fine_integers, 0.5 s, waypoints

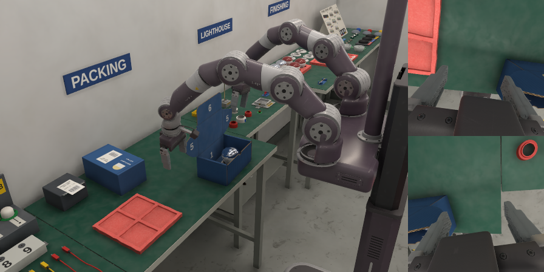R 564 -254 178, 9 17 -98, 0 -99 -17, 94. L 564 262 175, 9 -17 -98, 0 -99 17, 94. Base. Camera -187 1233 911, 48 -74 -47, -85 -52 -3
56444,-25357,17803,-29704,48,-1403,9387,56387,26197,17477,29716,64,1292,9385,0,0,0

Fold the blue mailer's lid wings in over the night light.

56153,-24088,17772,-29709,59,-1408,9387,56270,24596,17550,29710,48,1290,9385,-5,-7,1
